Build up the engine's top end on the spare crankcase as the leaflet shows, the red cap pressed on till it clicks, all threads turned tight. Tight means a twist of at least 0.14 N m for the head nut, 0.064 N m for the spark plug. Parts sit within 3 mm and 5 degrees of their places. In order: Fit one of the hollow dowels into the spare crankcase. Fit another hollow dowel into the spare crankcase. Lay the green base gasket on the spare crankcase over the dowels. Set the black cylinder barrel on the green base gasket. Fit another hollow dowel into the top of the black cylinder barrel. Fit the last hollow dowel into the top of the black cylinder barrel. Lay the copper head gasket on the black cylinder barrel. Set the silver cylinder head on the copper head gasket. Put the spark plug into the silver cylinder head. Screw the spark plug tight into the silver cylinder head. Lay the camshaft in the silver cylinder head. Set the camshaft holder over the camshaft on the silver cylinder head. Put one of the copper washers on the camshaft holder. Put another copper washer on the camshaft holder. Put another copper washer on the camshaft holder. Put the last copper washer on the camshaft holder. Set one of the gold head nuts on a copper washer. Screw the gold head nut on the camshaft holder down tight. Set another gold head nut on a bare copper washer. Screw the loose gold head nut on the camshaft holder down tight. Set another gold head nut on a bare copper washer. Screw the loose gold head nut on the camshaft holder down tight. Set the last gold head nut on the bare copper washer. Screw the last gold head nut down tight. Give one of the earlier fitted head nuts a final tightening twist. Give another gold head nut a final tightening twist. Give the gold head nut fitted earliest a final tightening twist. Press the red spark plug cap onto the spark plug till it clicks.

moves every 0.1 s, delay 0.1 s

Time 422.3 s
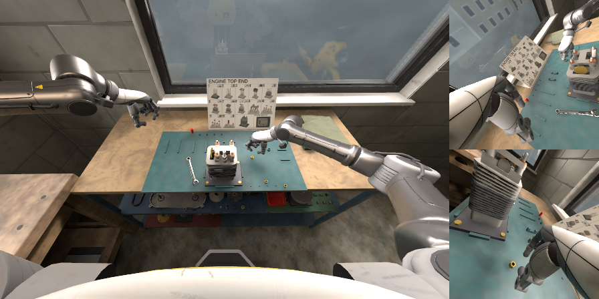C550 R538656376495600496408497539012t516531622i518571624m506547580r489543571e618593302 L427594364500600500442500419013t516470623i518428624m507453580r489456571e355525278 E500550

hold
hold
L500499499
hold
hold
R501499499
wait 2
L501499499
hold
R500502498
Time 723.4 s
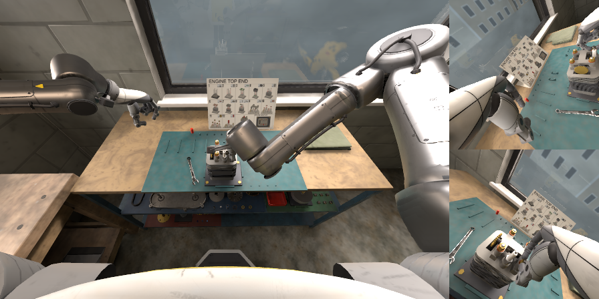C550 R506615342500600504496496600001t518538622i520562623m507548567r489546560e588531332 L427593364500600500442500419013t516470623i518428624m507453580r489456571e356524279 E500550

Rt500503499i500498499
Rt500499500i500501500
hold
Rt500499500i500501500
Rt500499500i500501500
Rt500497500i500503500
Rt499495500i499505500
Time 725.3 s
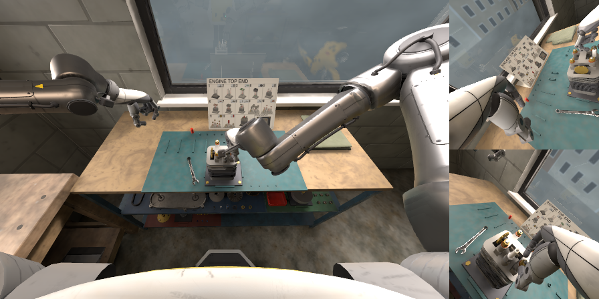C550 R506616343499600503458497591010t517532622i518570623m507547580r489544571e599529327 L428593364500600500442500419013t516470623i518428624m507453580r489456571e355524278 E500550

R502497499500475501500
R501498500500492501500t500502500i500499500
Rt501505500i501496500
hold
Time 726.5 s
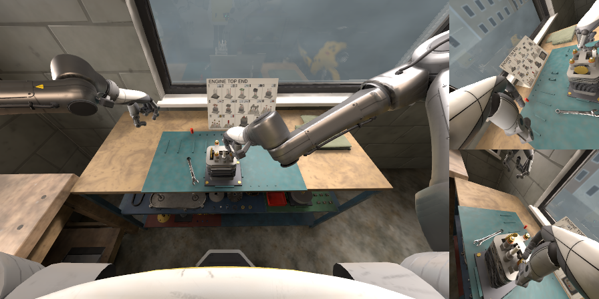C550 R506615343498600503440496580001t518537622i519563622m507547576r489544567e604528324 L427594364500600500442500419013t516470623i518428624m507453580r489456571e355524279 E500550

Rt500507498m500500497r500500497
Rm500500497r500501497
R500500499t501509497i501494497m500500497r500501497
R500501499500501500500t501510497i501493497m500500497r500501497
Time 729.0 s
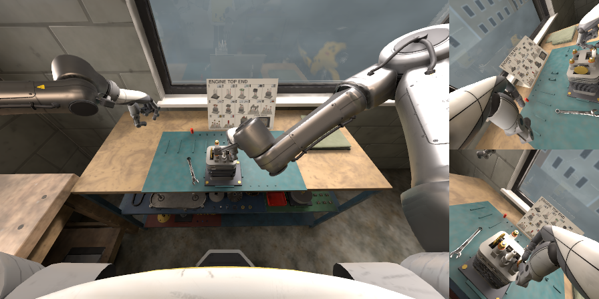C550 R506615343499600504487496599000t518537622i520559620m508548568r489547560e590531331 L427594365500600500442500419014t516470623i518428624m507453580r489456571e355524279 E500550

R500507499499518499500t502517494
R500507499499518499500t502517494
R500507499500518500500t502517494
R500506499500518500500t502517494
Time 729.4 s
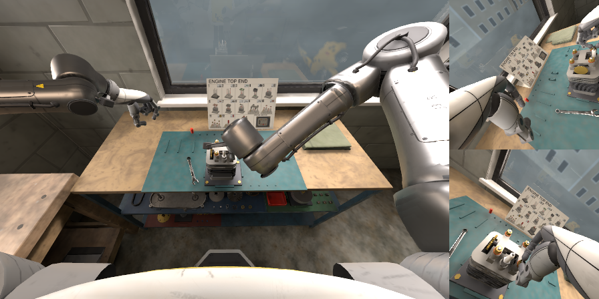C550 R507614343500600504513496599000t518537622i520559620m508548567r489547560e583531334 L427593365500600500442500419014t516470623i518428624m507453580r489456571e355524279 E500550

R500506499499518499500t502517494
R500506499499516499500t502517494e481505505
R500506498500510500500t502517494
Rt502517494
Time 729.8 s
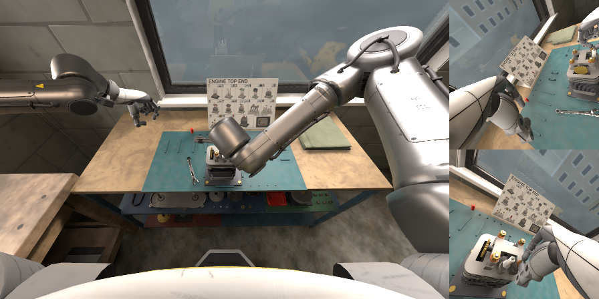C550 R507614343501600503535497594000t518538622i520559620m508548567r489547560e577532335 L427593364500600500442500419014t516470623i518428624m507453580r489456571e355524279 E500550

Rt502517494
R501506499500501499500t502516494
Rt502516494
Rt502516494
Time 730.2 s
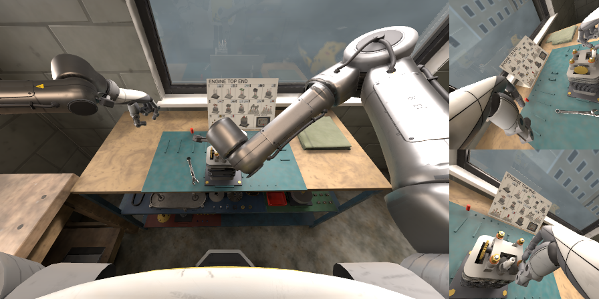C550 R507614343501600504537496593000t518538622i520559620m508548567r489547560e576532335 L427593364500600500442500419014t516470623i518428624m507453580r489456571e355524279 E500550

R501506499499500500500t502516494
R501503499t502516494
R501500499t502516494
R501499499t501511496i501495499m499500503r500499503
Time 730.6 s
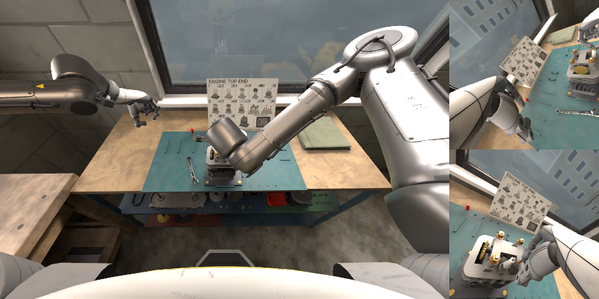C550 R507614343501600503537496593000t518538623i520559620m507548567r489547560e577532335 L427593364500600500442500419014t516470623i518428624m507453580r489456571e355524279 E500550

Rt500501498i500503501m499499506r500498505
R501500499t499494499i498509503m499499512r500497510
Ri498510503
Rt499494501i498510503m500500507r500499506
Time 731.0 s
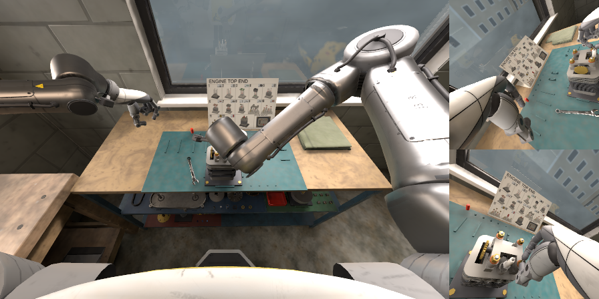C550 R507614343501600503537496593003t517536621i519564622m507546576r489544567e577532335 L427593364500600500442500419013t516470623i518428624m507453580r489456571e356524279 E500550

Ri499503501
hold
Ri500499500
hold
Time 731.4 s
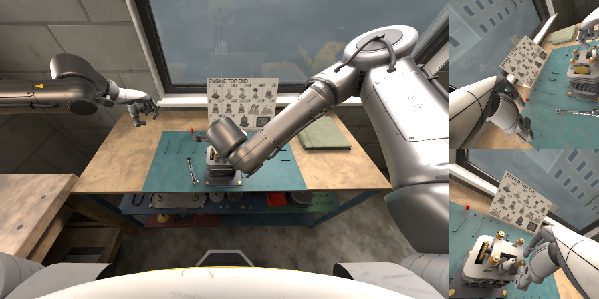C550 R507614342501600503537497593010t517532622i518570624m507547580r489544571e577532335 L427593364500600500442500419013t516470623i518428624m507453580r489456571e355524278 E500550

hold
R501500499500485500500
R501501499500471500500e528497493
R503500499500465501500
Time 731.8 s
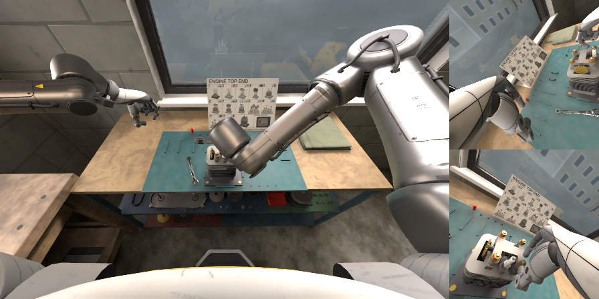C550 R507614342501600503518497598010t517532622i518570624m507547580r489544571e582531333 L428593364500600500442500419013t516470623i518428624m507453580r489456571e356524278 E500550

R503500499500464501500
R502500499500463501500e540497485
R501501499500463501500
R501500500500464501500
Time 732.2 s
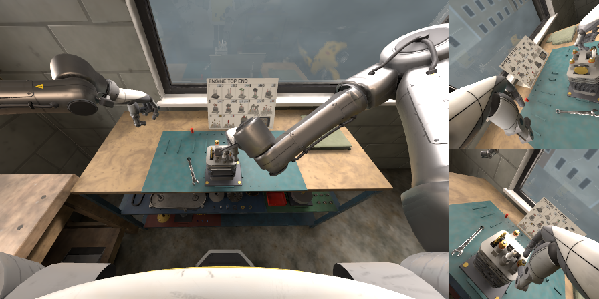C550 R506615343500600503465497594010t517532622i518570624m507547580r489544571e597530328 L427594364500600500442500419013t516470623i518428624m507453580r489456571e355524278 E500550

R501500499500467501500t500502500i500497500e530496484
R502499499500478502500i500498499
R502499499t501505499i501495498m500501499r500500499
Rt500502500i500498500m500501500r500500501
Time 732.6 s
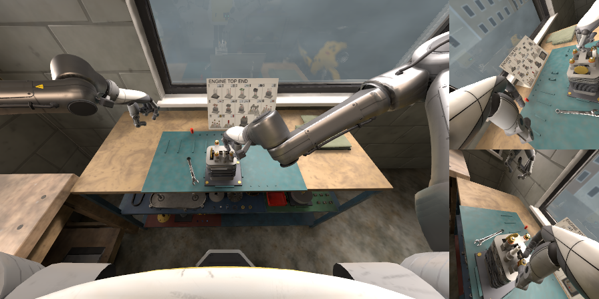C550 R506615343498600503437496578007t517534622i518568623m507547580r489544571e605529323 L427593364500600500442500419013t516470623i518428624m507453580r489456571e355524278 E500550

Rt500502500i500498500r500500501
Rt500504499i500496499m500500499r500500499
Rt500508498i501493497m500500496r500500497
R501501499500501500500t500501500i500499500m500500501r500499500
R501502499500502500500t500499500r500500501
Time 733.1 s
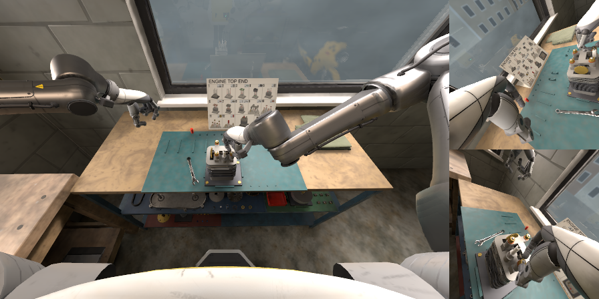C550 R507615343497600503438496578001t518538622i519563622m507547577r489544569e605529323 L427593364500600500442500419013t516470623i518428624m507453580r489456571e355524278 E500550

R500502499i500503502m500500502r500500502
Rt500501500i500500501m500500501
Rt500505499i500496499m500500499r500500499
Rt501508498i501493497m500500497r500500497
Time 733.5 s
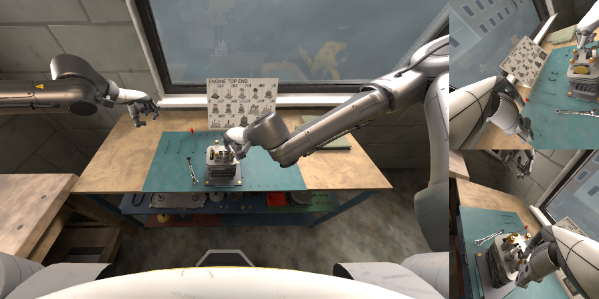C550 R506616343498600503439497579004t517536622i519566624m507547579r489544571e605530324 L427594364500600500442500419013t516470623i518428624m507453580r489456571e355524278 E500550

Rt501508498i501493497
Rt501508497i501494497m500500497r500500497
Rt501508498m500500497r500500497
Rt501508498m500500497r500500497
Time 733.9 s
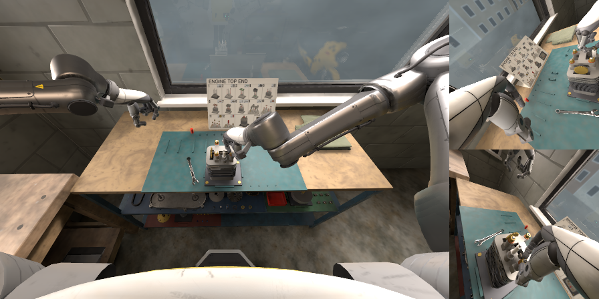C550 R506616343498600503439496579001t518538622i519563623m507547575r489544567e605530324 L427593364500600500442500419013t516470623i518428624m507453580r489456571e355524278 E500550

Rt501508498m500500497r500500497
Rt501508498m500500497r500501497
hold
Rt501507498m500500497r500501497
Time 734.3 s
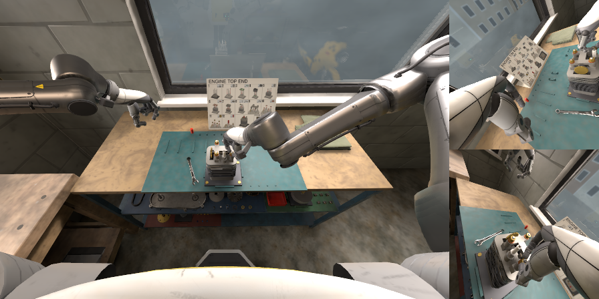C550 R506616343498600503439496579001t518538622i519563623m507547572r489544563e605530324 L427593364500600500442500419013t516470623i518428624m507453580r489456571e355524279 E500550

Rt501509497i501493497m500500497
R501500500500501500500t501510497m500501497r500501498
R501501500500502500500t501512496i502491496
Rt501513495i502489495m500501499r500502499
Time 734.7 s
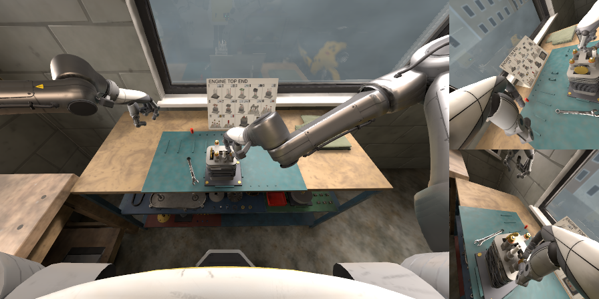C550 R506616343498600503440496580000t518539622i519561622m507548568r489545561e605530324 L427593364500600500442500419013t516470623i518428624m507453580r489456571e355524279 E500550

Rt501513495i502489495
Rt501513495
Rt501514495
Rt501515495
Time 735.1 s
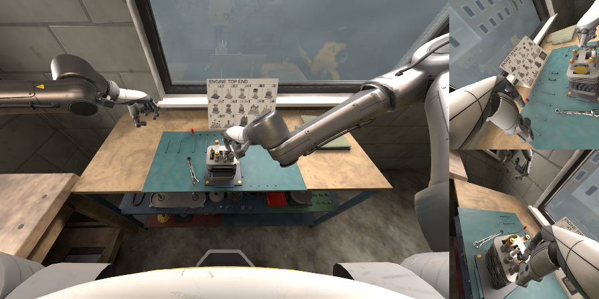C549 R506614343497600503440496580000t518538622i520559620m507548568r489547560e605529325 L427594365500600500442500419014t516470623i518428624m507453580r489456571e356524280 E500550

Rt501515495i501492497
R503507500t501515495
R503505500t501515495
R503502500t501515495
R503501501t501510497i500497500m499500502r500499502
R503500501t500501499i499505502m499498507r500497507
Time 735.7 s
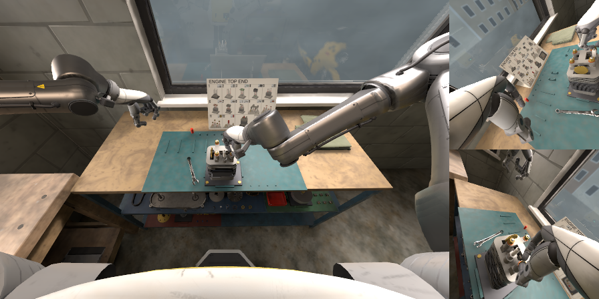C550 R506614343498600503440496580000t518538622i520559621m507548568r489547560e605529324 L427594365500600500442500419014t516470623i518428624m507453580r489456571e356524279 E500550

Rt499495500i498510503m499499508r500499508
Rt499494500i498511503r500499506
Ri498510503m500500503r500499505
R500499498i499503501m500500502
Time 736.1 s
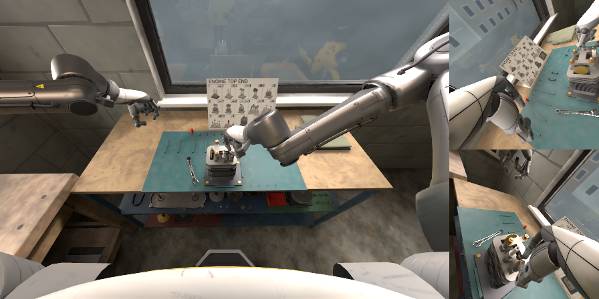C550 R506614343498600503440497580008t517533622i518568623m507547576r489545568e605529323 L427594364500600500442500419013t516470623i518428624m507453580r489456571e355524279 E500550

Rm500500502
Ri500499500m500500502
Rm500500502
Rm500500503
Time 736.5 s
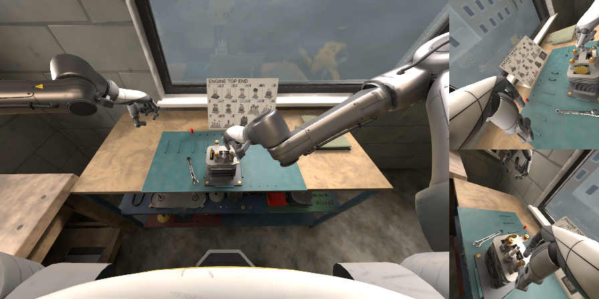C550 R506614343498600503440497580010t517532622i518570624m507546578r489543571e605529324 L427593364500600500442500419013t516470623i518428624m507453580r489456571e355524278 E500550

hold
R501501499500497500500
R501501498501494500500t500502500i500497500
R501501498501495500500t500501500i500498499m500501500
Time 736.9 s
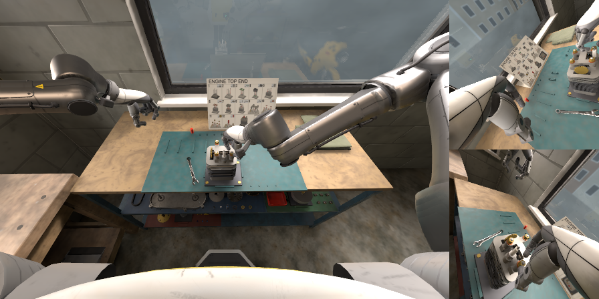C550 R506615343498600503438497578010t517532622i518570624m507546580r489543571e605529323 L427594364500600500442500419013t516470623i518428624m507453580r489456571e355524278 E500550

R502500499500498500500t500504499i501495498m500501499r500500499
Rt500502500i500498500m500501500r500500501
R501499499i500499500r500500501
Rt500503499i500497499m500500499r500500499
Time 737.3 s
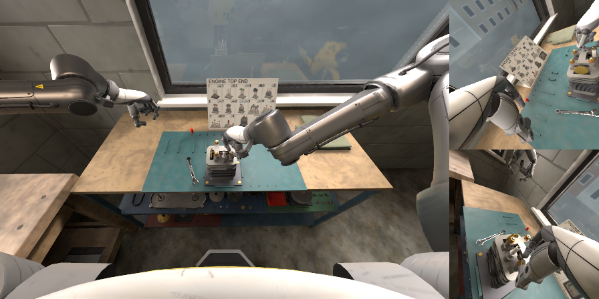C550 R506615343498600503436496576005t517535622i518566623m507547579r489543572e606529323 L427594364500600500442500419013t516470623i518428624m507453580r489456571e355524278 E500550

Rt500501500i500499500m500500501r500500499
R501501499500501500500t500503499i500497499m500500499
R501502499t500505499i501495499m500500497r500500497
R501502499500501500500t500506498i501494497
Rt500499501i500501501m500500502r500500501
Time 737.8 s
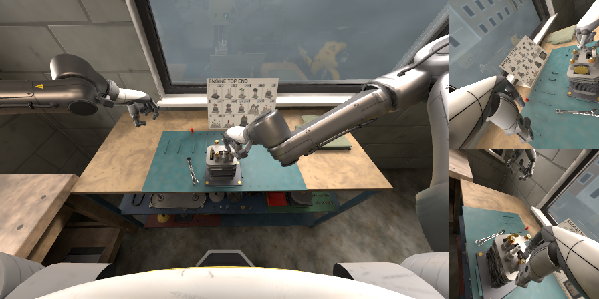C550 R506615343498600503436497577001t518537621i519563623m507547576r489543568e605530323 L427593364500600500442500419013t516470623i518428624m507453580r489456571e355524278 E500550

R500500499i499503501m500500502
Ri500501501m500500503
Rt500503499i500497499m500501500r500501500
Rt500507498i501493498m500500497r500500497
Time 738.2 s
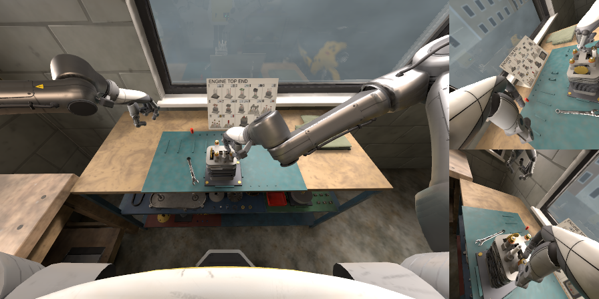C550 R506616343498600503437497577004t517536622i519564623m507547579r489544571e605530323 L427594364500600500442500419013t516470623i518428624m507453580r489456571e355524278 E500550

Rt501507497i501493497
Rt501507498m500500497r500500497
Rt501507498i501494498m500500497r500500497
Rt500507498m500500497r500500497
Rt501507498m500500497r500500497
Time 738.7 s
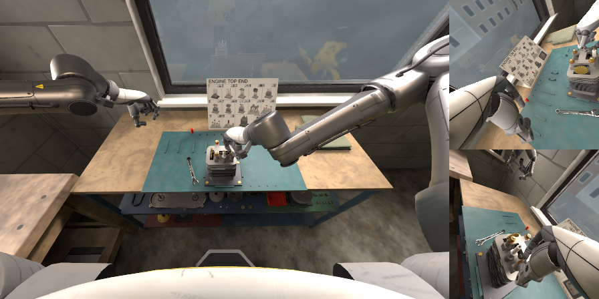C550 R506616343498600503437497577001t517537622i519562623m507547574r489544566e605530323 L427594364500600500442500419013t516470623i518428624m507453580r489456571e355524278 E500550

Rt501507498m500500497r500501497
hold
Rt501507498m500500497r500501497
Rt500509497i501493497m500501497
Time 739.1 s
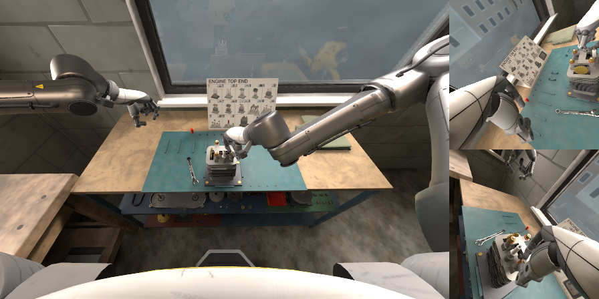C550 R506616343498600503437497577001t517537622i519562623m507547571r489545563e605530323 L427593364500600500442500419013t516470623i518428624m507453580r489456571e355524278 E500550

R501500499500501500500t501510497i502492496r500501498e498498501
R501500499500502500500t501512496i502490495m500501498e498500501
Rt501513495i502489494r499502499e498500501
Rt501514495i502488494
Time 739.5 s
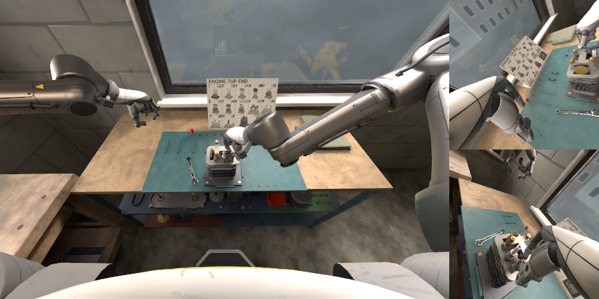C550 R506616343498600503438497578001t518538622i519562623m507548568r489546561e605529324 L427593364500600500442500419013t516470623i518428624m507453580r489456571e355524278 E500550

Rt501514495
Rt501514495
Rt501514495
Rt501514495
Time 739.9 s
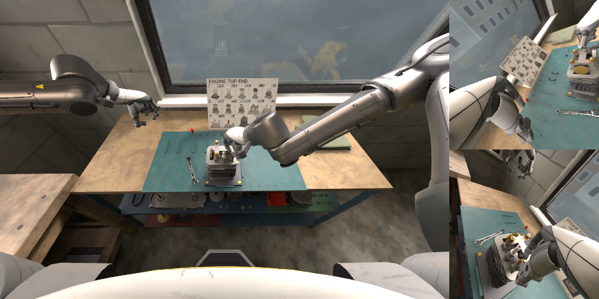C550 R506616343498600503438497578001t518538622i519562623m507548568r488547560e605529324 L427594364500600500442500419013t516470623i518428624m507453580r489456571e355524278 E500550

R500500499500501500500t501514495
R500500499500505500500t501514495
R501500499500509500500t502514495
R501500498500511500500t502514495
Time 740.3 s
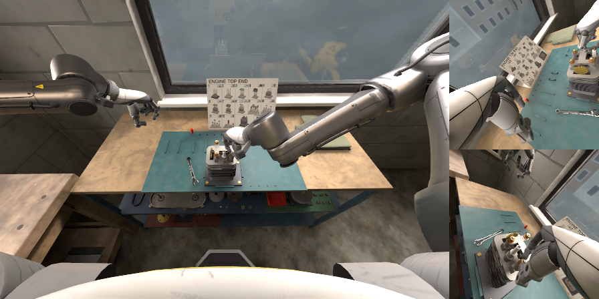C550 R506616343498600503442497581000t518538622i520561622m507548568r488547560e603530324 L427593364500600500442500419013t516470623i518428624m507453580r489456571e355524279 E500550

R501501498500512500500t501513496
R501505499500512500500t501512496
R501506500500512500500t501513495i501491497e488507507
R501506499500512500500t501514495e486505507
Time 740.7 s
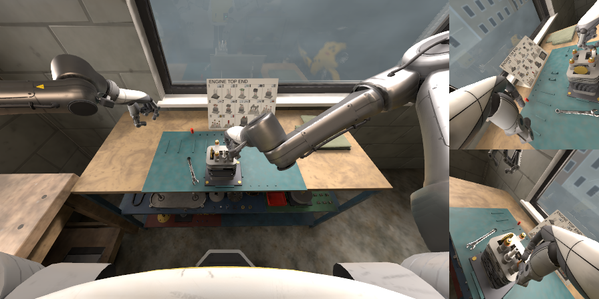C550 R506614343498600504456496590000t518538622i520559621m507548568r488547560e600531327 L427594364500600500442500419014t516470623i518428624m507453580r489456571e355524279 E500550

R501500499500498500500t501514495e502501499
Rt501514495
Rt501514495
R501501499t501515495
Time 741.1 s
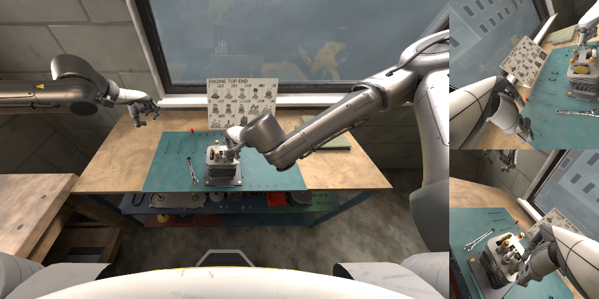C550 R506614343498600504456496590000t518538622i520558621m507548567r488547560e601530326 L427594364500600500442500419014t516470623i518428624m507453580r489456571e355524279 E500550

Rt501515495
R501499499t501515495i501491496
Rt502515494
Rt502515494i502489495
